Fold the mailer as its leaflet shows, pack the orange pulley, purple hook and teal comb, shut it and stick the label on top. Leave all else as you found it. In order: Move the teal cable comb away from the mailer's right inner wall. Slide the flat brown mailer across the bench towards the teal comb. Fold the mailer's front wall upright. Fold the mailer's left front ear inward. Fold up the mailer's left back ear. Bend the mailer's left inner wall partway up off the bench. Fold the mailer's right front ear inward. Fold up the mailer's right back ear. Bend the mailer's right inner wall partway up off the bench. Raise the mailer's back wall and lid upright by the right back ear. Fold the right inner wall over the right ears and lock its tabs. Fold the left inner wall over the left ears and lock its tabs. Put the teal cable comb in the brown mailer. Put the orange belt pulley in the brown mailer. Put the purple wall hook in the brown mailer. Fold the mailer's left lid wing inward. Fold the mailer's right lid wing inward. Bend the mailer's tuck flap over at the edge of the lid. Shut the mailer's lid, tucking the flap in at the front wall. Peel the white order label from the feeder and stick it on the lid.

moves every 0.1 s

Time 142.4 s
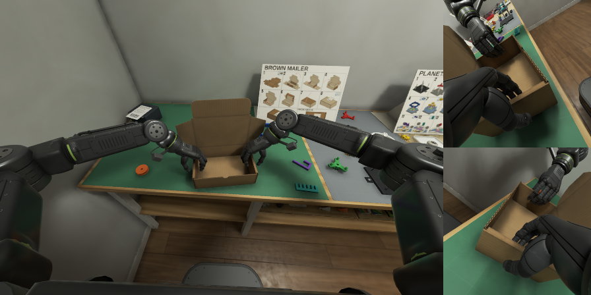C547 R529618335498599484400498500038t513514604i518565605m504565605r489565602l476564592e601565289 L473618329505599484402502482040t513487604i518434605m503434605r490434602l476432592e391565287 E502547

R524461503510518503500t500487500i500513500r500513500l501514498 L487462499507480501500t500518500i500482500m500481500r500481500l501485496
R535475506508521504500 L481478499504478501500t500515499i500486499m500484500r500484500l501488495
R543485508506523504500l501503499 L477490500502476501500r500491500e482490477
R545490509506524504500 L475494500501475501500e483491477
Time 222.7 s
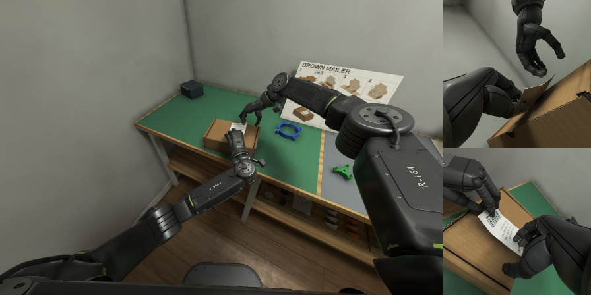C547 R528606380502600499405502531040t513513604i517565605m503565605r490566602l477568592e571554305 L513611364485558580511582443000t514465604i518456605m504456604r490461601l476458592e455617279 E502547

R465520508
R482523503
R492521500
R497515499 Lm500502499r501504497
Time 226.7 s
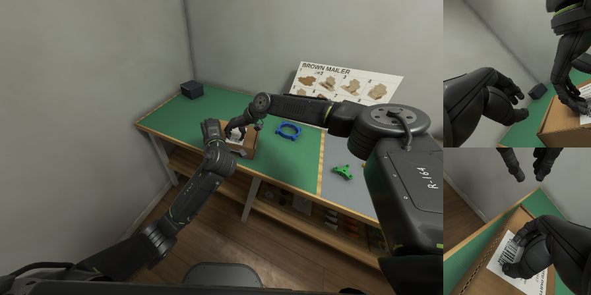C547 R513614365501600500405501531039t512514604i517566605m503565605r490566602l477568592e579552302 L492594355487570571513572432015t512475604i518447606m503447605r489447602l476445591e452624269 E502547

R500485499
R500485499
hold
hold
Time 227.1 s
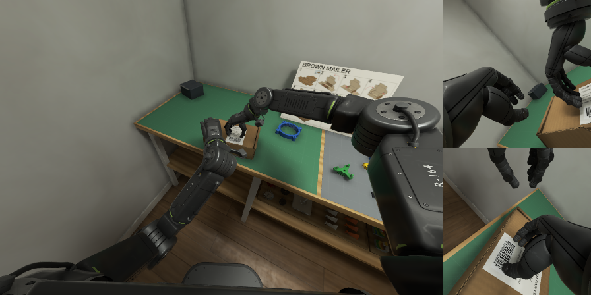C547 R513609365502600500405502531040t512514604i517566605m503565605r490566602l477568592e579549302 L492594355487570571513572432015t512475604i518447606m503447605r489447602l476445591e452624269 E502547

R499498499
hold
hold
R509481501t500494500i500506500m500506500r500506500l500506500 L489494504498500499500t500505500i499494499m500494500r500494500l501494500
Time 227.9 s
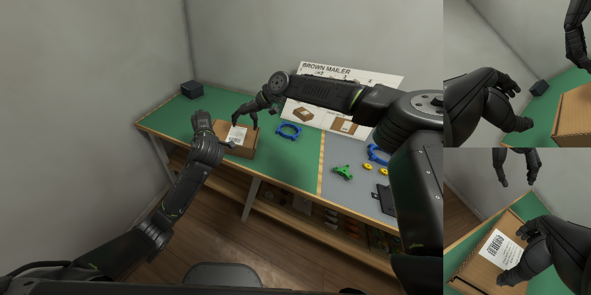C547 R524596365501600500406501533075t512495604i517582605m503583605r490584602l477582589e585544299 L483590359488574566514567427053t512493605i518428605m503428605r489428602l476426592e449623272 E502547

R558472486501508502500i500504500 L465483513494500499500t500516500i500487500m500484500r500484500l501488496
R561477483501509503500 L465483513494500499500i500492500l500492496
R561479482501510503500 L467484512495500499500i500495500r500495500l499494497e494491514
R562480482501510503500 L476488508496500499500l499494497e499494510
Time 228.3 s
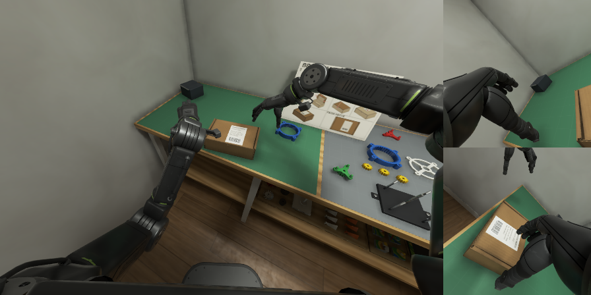C547 R543589360498600502410497543080t512493604i517585605m503585605r490586602l477585587e600541288 L472585363489578561514562423078t512506604i518415605m503416605r489415602l477419589e445620277 E502547

R558481483501510503500 L486493504
R542487487500507502500
R523492492
R508497496 L498499499
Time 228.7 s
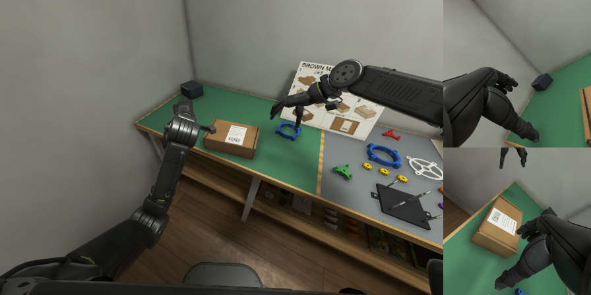C547 R556585357495600503413494550080t512493604i517585605m503585605r490586602l477585587e609541279 L469584364489579560514561422079t512506604i518415605m503415605r489415602l477417588e445619279 E502547

hold
hold
L499499499
R490504504500499499500t500507500i500494500m500494500r500495500l500496502e492499509
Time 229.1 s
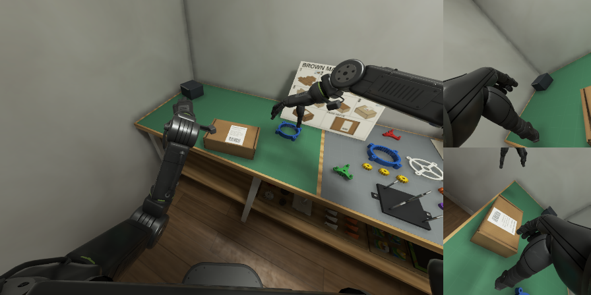C547 R556585357495600502413495550079t512493604i517585605m503585605r490585602l477585587e610541278 L469584364489579560514561422079t512506604i518415605m503415605r489415602l477417588e445619278 E502547

R472514513500496498500t500512500i500488500m500489500r500489500l500491504e479500523
R454524522499493498500t500505501i500498500m500499500r500494500l500495502e464504538
R443530527499491497500t501519500i500491501m500495500r500494500l500495502e454509544
R440531528499491497500t500503500i500496500m500496500l500499501e448514545
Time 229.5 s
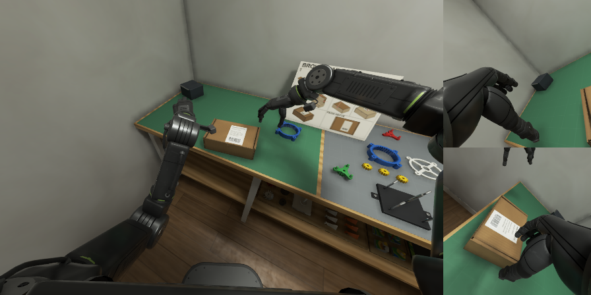C547 R543592363498600501410498543054t513509606i517574606m503577605r490576602l476578591e601541287 L469584364489579560515561422079t512506604i518415605m503415605r489415602l477417588e445619278 E502547

R439532528499491497500t500499499i500498499r500496500l500497501e442518543
R440533527500491498500t500497499i500503499m500499500e438521540
R441535527500491498500t501514498i500496500m500497499e433526535
R448535522500493498500t500499500i500499500m500499500
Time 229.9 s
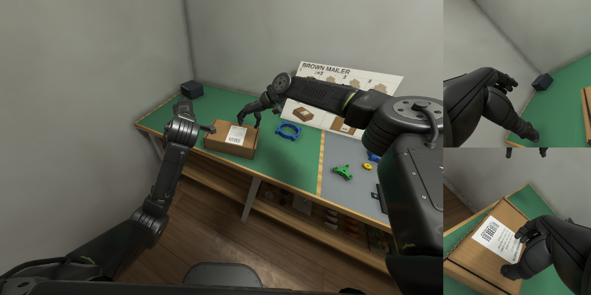C547 R525603373501600499406501534047t513513604i517572605m503573605r490573602l477572592e583547300 L469584364489579560515561422079t512506604i518415605m503415605r489415602l477417588e446619278 E502547

R460534516500495498500t500496500
R474530509
R487524504
R495517502
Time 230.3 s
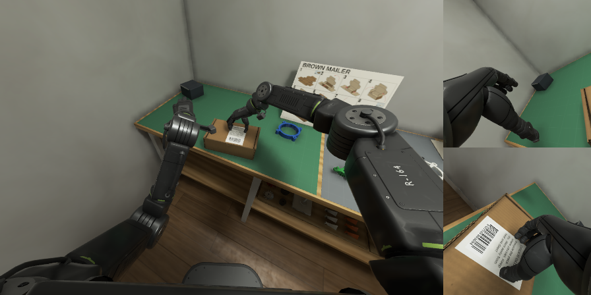C547 R517612376502600499405502531054t513507604i517573605m503573605r490573602l477572593e570555305 L470584364489579560515561422079t512506604i518415605m503415605r489415602l477417588e446619278 E502547

R500509504t500499500
R501504506
R503503508
R503504507
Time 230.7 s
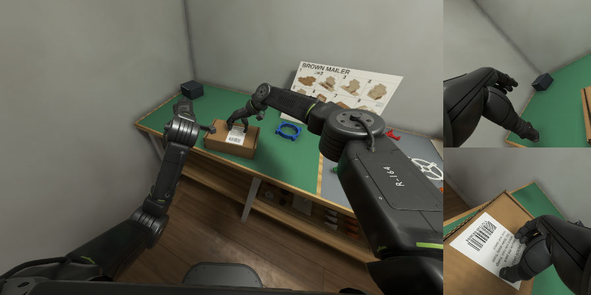C547 R517613379501600500405501531054t513506604i517573605m504572604r490573602l477572593e567557306 L470584364489579560515561422079t512506604i518415605m503415605r489415602l477417588e446619279 E502547

R503505505
R502506502
Rm499502502
hold
hold
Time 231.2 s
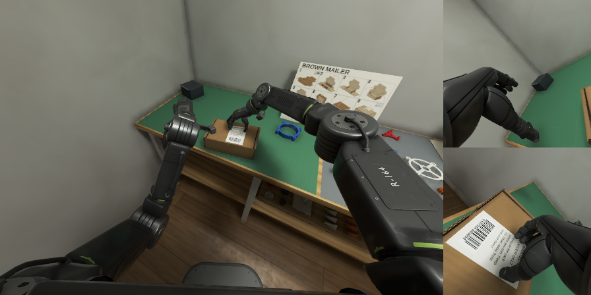C547 R517614380501600500405501531054t513506604i517573605m504572604r490573602l477572593e565558307 L470584364489579560515561422079t512506604i518415605m503415605r489415602l477417588e446619279 E502547

R502497500
R503486499m498503502
R508469494m498503502
R515453487500501500500m499501501e529467493
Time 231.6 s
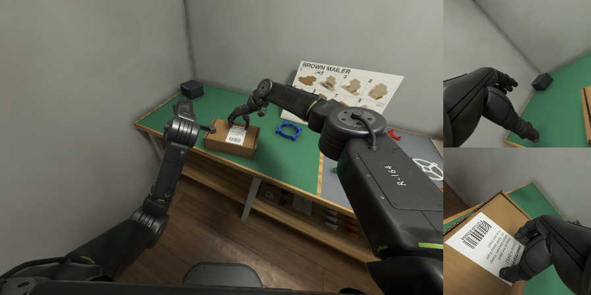C548 R519609379502600499405502531056t513506604i517573605m502575606r490573602l477572592e566556305 L470584364489579560515561422079t512506604i518415605m503415605r489415602l477417588e446619278 E502547

R527449478501503501500m501499499e546463486
R539455472501505502500m501498499
R548465468501507502500
R554472467500509503500
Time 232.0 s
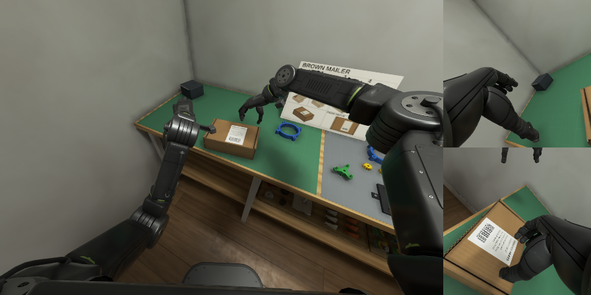C547 R531595371500600501407500536055t513506604i517573605m503573605r490573602l477573592e583545300 L469584364489579560515561422079t512506604i518415605m503415605r489415602l477417588e446619278 E502547

R556475466500509503500
R556476465500510503500e555488458
R556477464501510503500e551489455
R553479466501509503500
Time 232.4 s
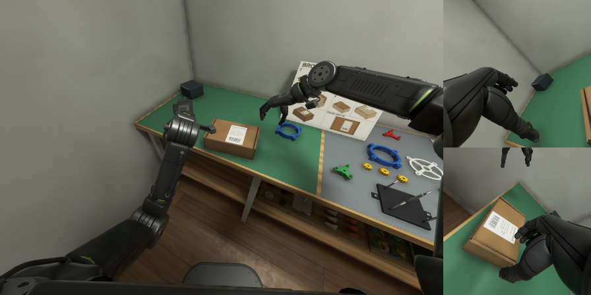C547 R548588361497600503411496546055t513506604i517573605m503573605r490573602l477573592e602540286 L469584364489579560514561422079t512506604i518415605m503415605r489415602l477417588e445619278 E502547

R539485475500506502500
R522491485
hold
hold
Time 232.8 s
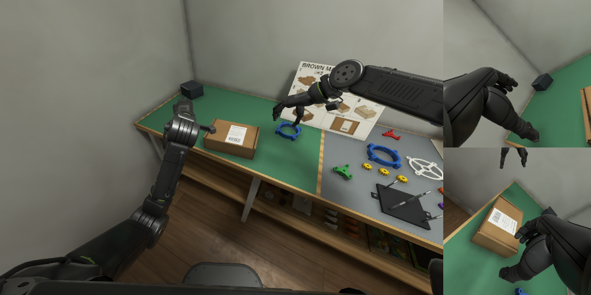C547 R556585356496600503413495550055t513506604i517573605m503573605r490573602l477573592e609540278 L469584364489579560514561422079t512506604i518415605m503415605r489415602l477417588e445619279 E502547

hold
hold
hold
hold
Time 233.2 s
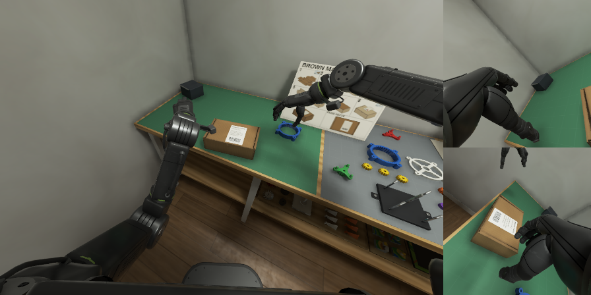C547 R556585356496600502413495550055t513506604i517573605m503573605r490573602l477573592e610540278 L469584364489579560514561422079t512506604i518415605m503415605r489415602l477417588e445619278 E502547

hold
hold
hold
hold
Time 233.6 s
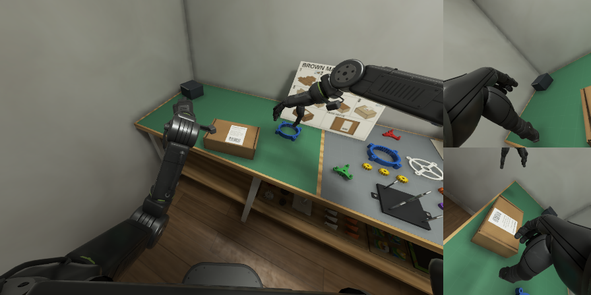C547 R556585356496600502413495550055t513506604i517573605m503573605r490573602l477573592e610540278 L469584364489579560514561422079t512506604i518415605m503415605r489415602l477417588e445619278 E502547

hold
hold
hold
hold
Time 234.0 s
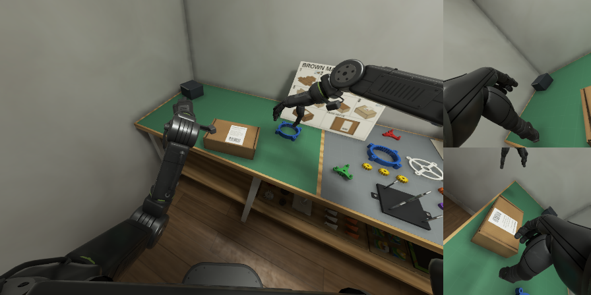C547 R556585356496600502413495550055t513506604i517573605m503573605r490573602l477573592e610540278 L469584364489579560514561422079t512506604i518415605m503415605r489415602l477417588e445619278 E502547

done
